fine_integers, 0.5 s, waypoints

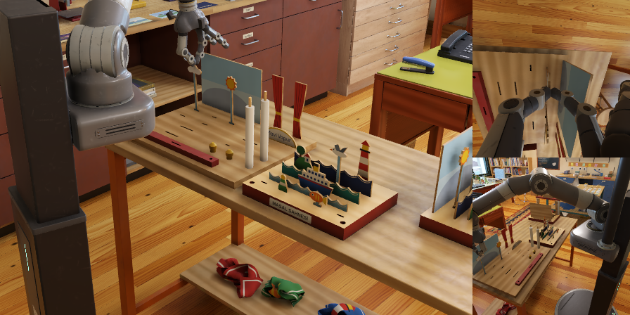R 572 536 214, 12 3 -99, 95 28 13, 0, tips 0 -12 176, 30 124 158, 0 7 178, -30 124 158. Base. Camera -412 -1423 917, 45 77 -44, 86 -50 0
57224,53628,21355,18378,24474,1550,0,0,-1154,17570,3034,12367,15783,0,717,17793,-3034,12385,15754,0,0,0

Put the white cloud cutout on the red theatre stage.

57225,53627,21358,18378,24474,1552,2362,0,-2682,17551,3034,12464,15721,0,2423,17798,-3034,12473,15667,64,1,-6
